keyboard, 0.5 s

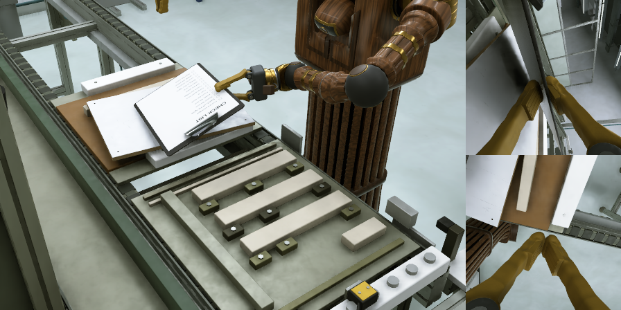R -213 613 1576, 0 100 0, -56 0 83, 0. L -34 714 1255, -97 11 -20, -10 -99 -2, 4. Camera 1784, 0 59 80, 100 0 0

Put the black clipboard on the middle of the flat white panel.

L> a45 f27 w46 i1 e1 l9 x4
